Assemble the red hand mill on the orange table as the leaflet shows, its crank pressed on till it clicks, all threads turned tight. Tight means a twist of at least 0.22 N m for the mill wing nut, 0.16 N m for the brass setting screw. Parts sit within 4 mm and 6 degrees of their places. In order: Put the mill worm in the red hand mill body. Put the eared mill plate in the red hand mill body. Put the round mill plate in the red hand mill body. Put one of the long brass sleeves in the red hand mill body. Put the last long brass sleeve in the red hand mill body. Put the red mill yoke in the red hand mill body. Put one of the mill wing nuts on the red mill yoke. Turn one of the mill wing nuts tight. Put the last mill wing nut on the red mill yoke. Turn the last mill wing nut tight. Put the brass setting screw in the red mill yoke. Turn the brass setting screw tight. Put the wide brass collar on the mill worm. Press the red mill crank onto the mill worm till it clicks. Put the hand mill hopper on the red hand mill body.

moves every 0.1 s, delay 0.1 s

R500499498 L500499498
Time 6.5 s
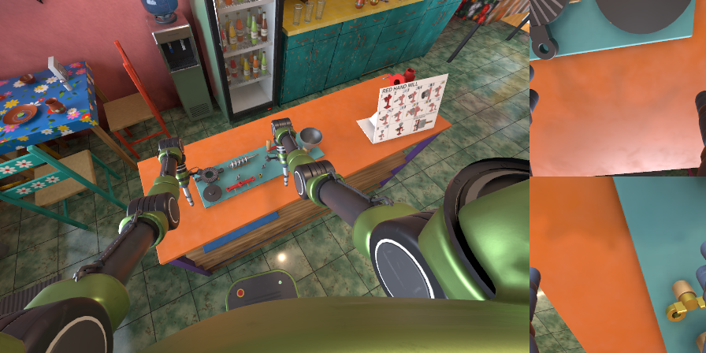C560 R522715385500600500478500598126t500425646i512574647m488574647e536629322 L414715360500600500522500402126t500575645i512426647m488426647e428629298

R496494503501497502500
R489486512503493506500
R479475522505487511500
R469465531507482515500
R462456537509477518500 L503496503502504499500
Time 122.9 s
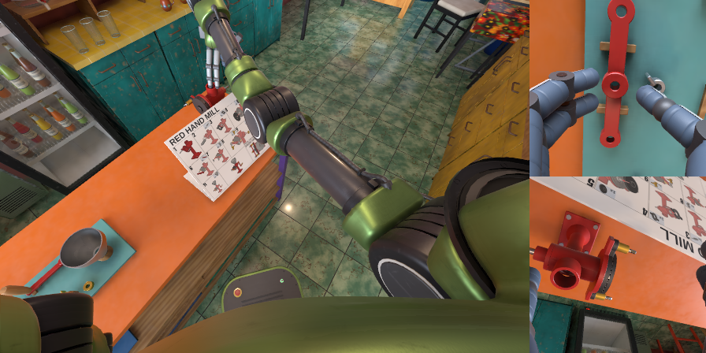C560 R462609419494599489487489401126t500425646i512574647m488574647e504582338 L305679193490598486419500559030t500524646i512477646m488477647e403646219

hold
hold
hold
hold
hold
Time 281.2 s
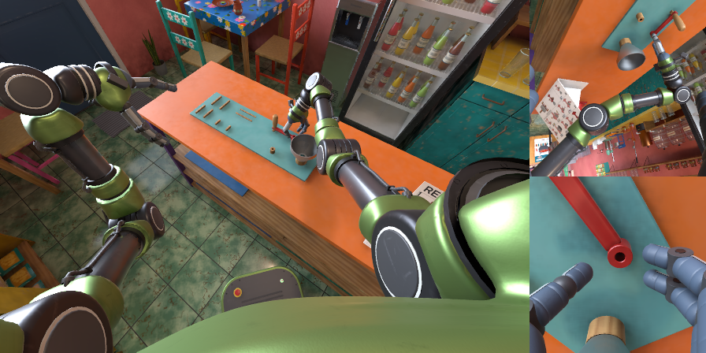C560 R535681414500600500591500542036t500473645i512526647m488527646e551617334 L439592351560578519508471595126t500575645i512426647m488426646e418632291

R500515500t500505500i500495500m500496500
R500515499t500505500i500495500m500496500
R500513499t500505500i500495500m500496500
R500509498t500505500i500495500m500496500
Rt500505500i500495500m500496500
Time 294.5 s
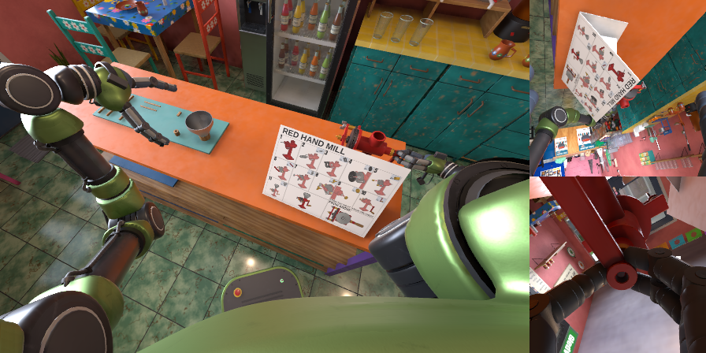C560 R622654364409502541462458418010t500487644i512513645m488514645e592643283 L438592351560578519508471595126t500575645i512426647m488426646e417632292

R484499505
R484499504
Rt500540470i500467481m500469483
hold
R486499504
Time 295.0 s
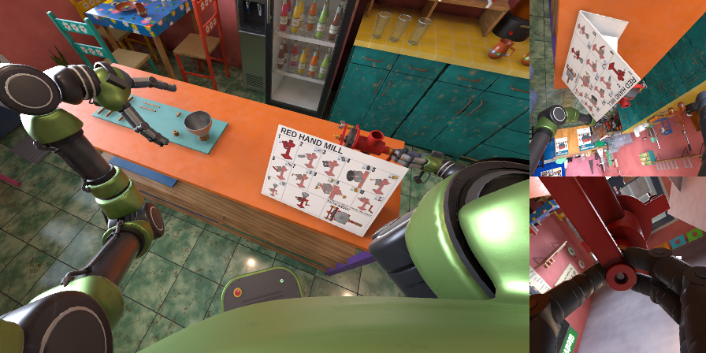C559 R620654365409502541462458418010t500486643i512513645m488514644e589644283 L437592351559578519508471595126t500575645i512426647m488426646e415632292

hold
hold
R490499502
R495499500
R499499498
R502499497
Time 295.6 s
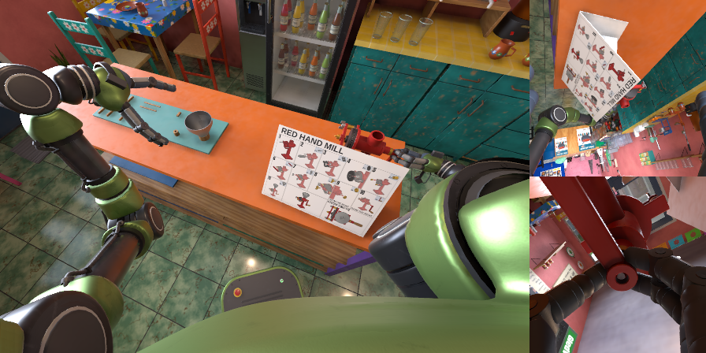C559 R621654364409502541462458418010t500487643i512513645m488515645e590643283 L437592351560578519508471595126t500575645i512426647m488426646e415632292

R502499497
hold
hold
hold
hold
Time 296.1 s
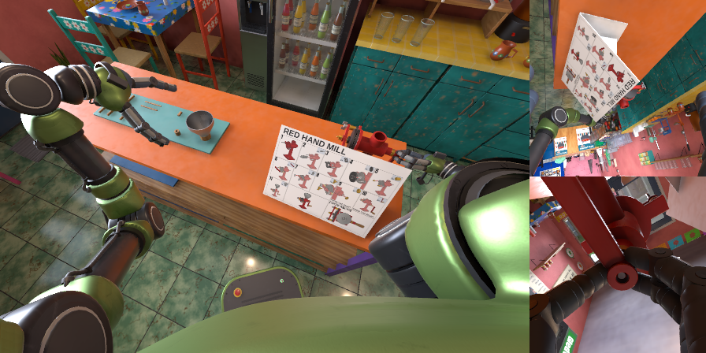C560 R623654363409502540463457418010t500487643i512513645m488515645e593642283 L439592351560578519508471595126t500575645i512426647m488426646e417632291

hold
R499499498t500522488i500482492m500483493
R498499499t500501500i500499500m500499500
Rt500499500i500501500m500501500
Rt500498500i500503500m500503500
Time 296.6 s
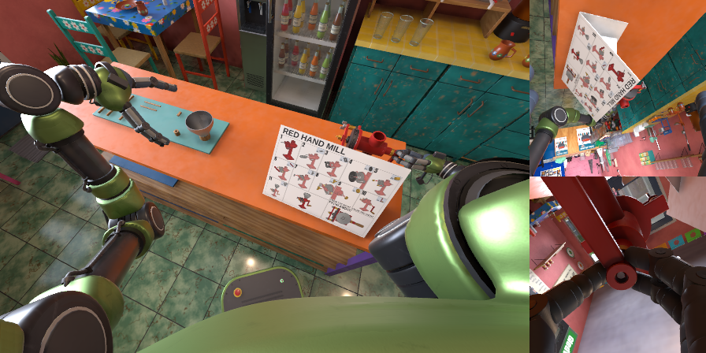C560 R622654364409502541462458418014t500484644i512514646m488516645e592643283 L439592351560578519508471595126t500575645i512426647m488426646e417632292

R498499499t500498499i500503500m500504500
Rt500493500i500510500m500509500
Rt500489501i500511501m500510501
Rm500506501
Rt500495501m500503501
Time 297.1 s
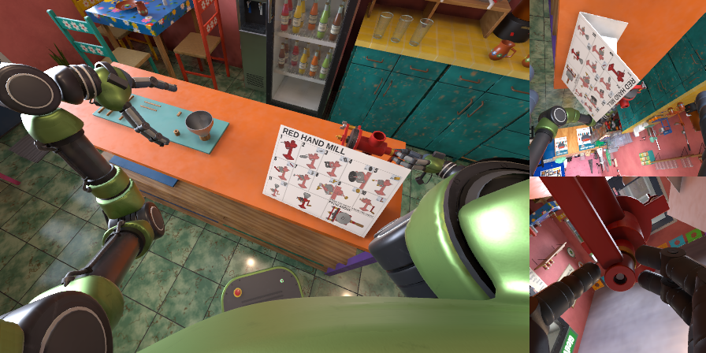C560 R622654364409502541462458418035t500474645i512525646m488526646e592643283 L439592351560578519508471595126t500575645i512426647m488426646e417632292

hold
hold
R510497497499498500500t500491500i500509500m500509500
R520495498497495499500t500483500i500517500m500517500
R522487510493487496500t500476500i500524500m500524500
R513478525489480494500t500474500i500527500m500527500
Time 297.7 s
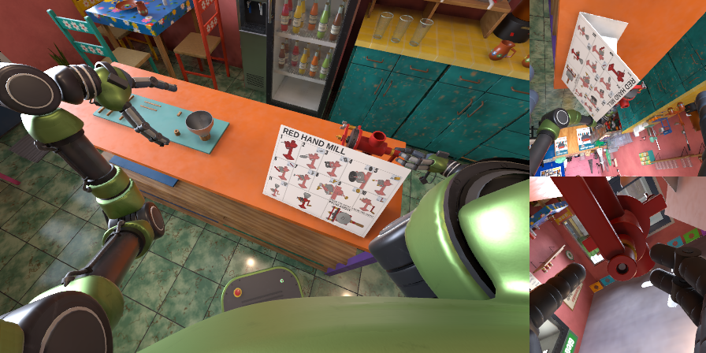C560 R627653364407505536466455417068t500457646i512542647m488542647e599638287 L439592351560578519508471595126t500575645i512426647m488426646e417632292

R494466540486473491500t500473500i500527500m500527500
R476459549484471490500t500477500i500522500m500522500
R460457551485472489500i500515499m500515499
R449458550486474489500
R441463547488477489500
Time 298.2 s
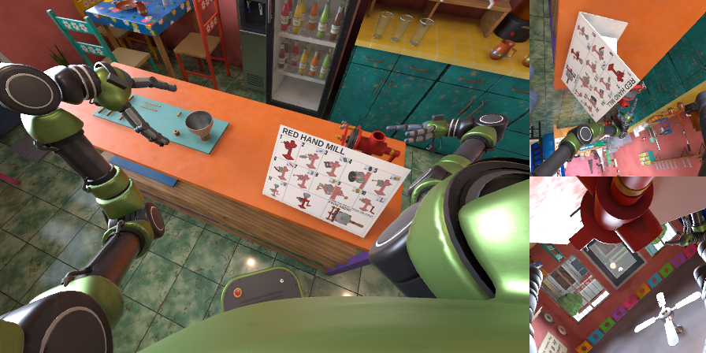C560 R618638383402521494492440420126t500425646i512574647m488574647e608613312 L438592351560578519508471595126t500575645i512426647m488426646e417632291

R437468544490480489500
R433475541491484489500
R430479538493486488500
R427484536494488488500
R425488534496490488500
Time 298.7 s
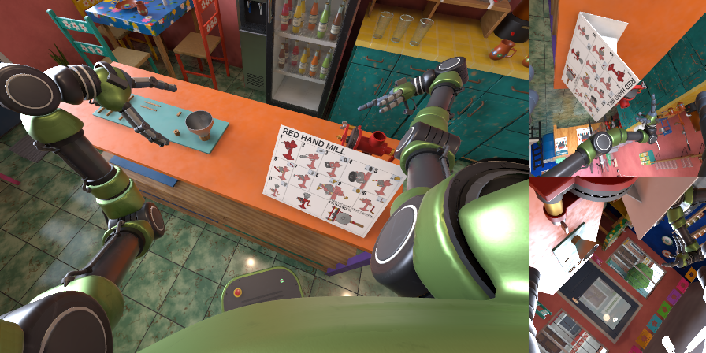C560 R590628400412533467501430428126t500425646i512574647m488574646e595600332 L439592351560578519508471595126t500575645i512426647m488426646e417632291

R423492531498492489500
R422496527499493489500
R422499525501494489500
R421502523502495489500
R421505520503497489500
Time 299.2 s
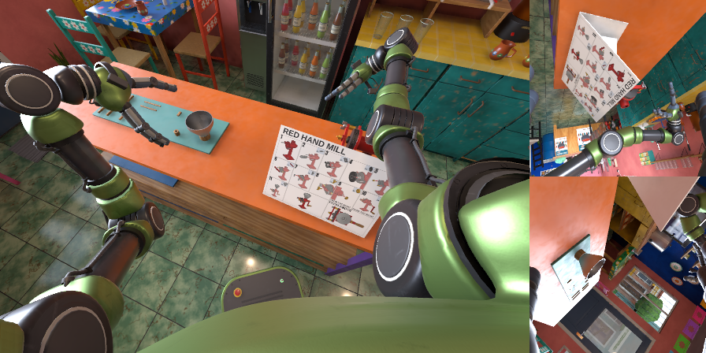C560 R558627413423546457497429430126t500425646i512574647m488574646e576596342 L439592351560578519508471595126t500575645i512426647m488426646e417632291

R420508518504498490500
R420510516506498490500
R420511514507499491500
R421512511508499492500
R421514509509500493500
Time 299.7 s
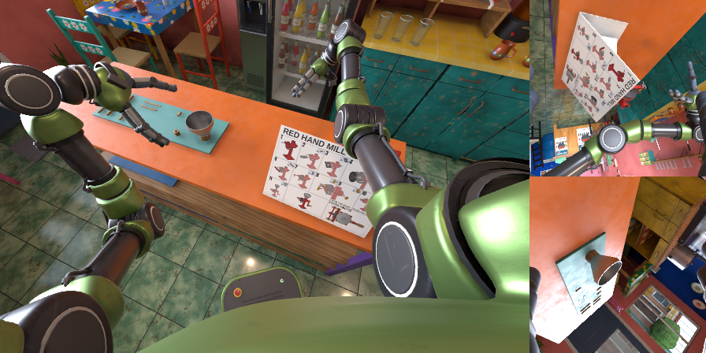C560 R525632421432560459489436424126t500425646i512574647m488574646e556599345 L439592350560578519508471595126t500575645i512426647m488426646e418632291

R421515507510501493500
R420516505512501494500
R421516503513501495500
R421517501514501496500
R421517499515501497500
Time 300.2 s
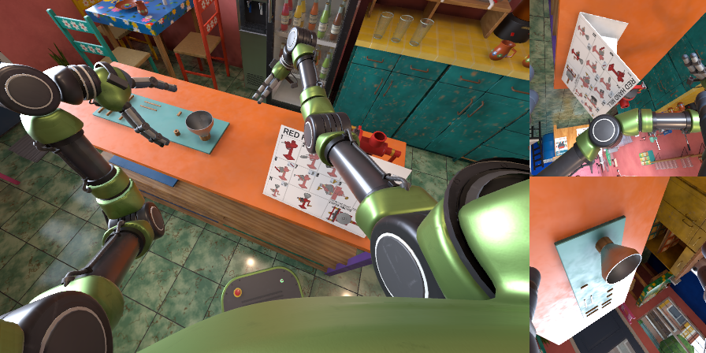C560 R491640425437572470483450415126t500425646i512574647m488574646e537604341 L439592350560578519508471595126t500575645i512426647m488426646e418632291

R421517497516501498500
R421517494518501499500
R422516492519501500500
R422517489520500501500
R423516487520499502500
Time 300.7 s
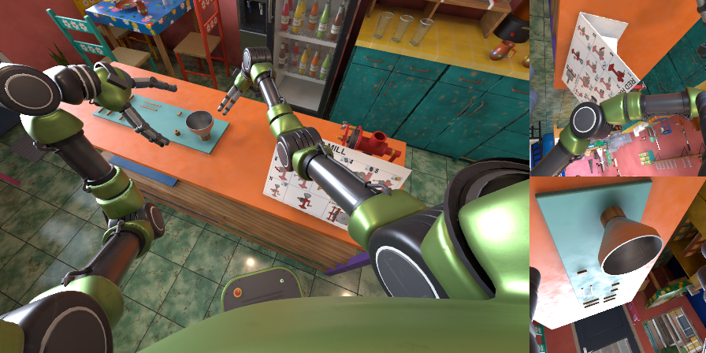C560 R457648424439579490482474405126t500425646i512574647m488574646e521611333 L439592350560578519508471595126t500575645i512426647m488426646e418632291

R428517484520498502500
R436518483519497503500
R452519486515497503500
R468519489511498502500
R484513494
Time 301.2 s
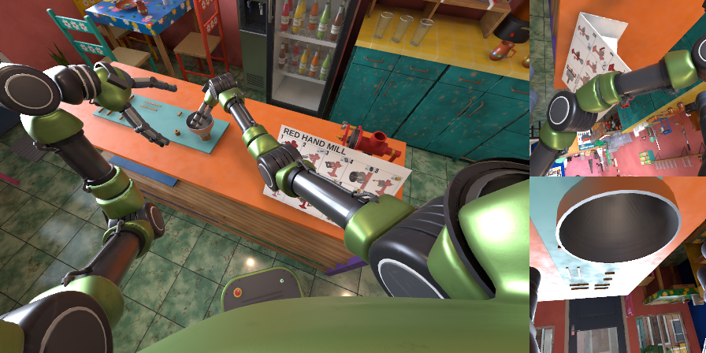C560 R432656419437577507486498401126t500425646i512574647m488574646e510616324 L439592351560578519508471595126t500575645i512426647m488426646e418632291

hold
hold
R501500498
hold
hold
hold
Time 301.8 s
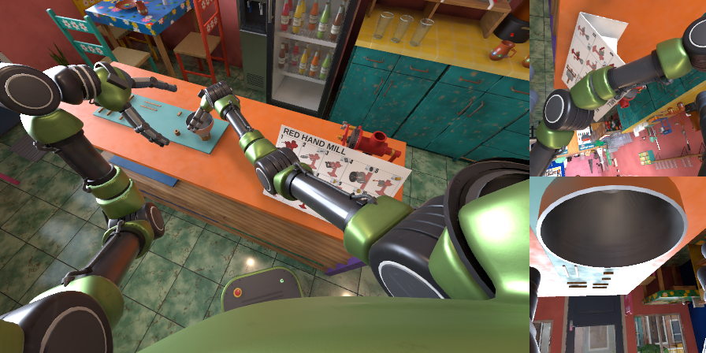C560 R430658419437577509486500401126t500425646i512574647m488574646e510617323 L439592351560578519508471595126t500575645i512426647m488426646e418632291

hold
R503499499
R504499499
hold
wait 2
R501505499
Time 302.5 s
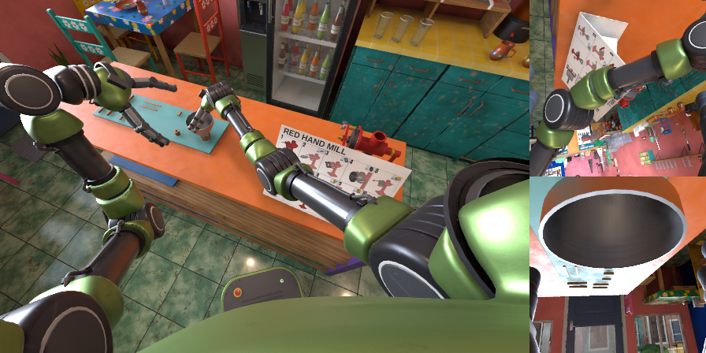C560 R431658419437577509486500401126t500425646i512574647m488574646e510617323 L439592351560578519508471595126t500575645i512426647m488426646e418632291

R501512500
R502517500
R502518500501500501500
R502517499
R501514498
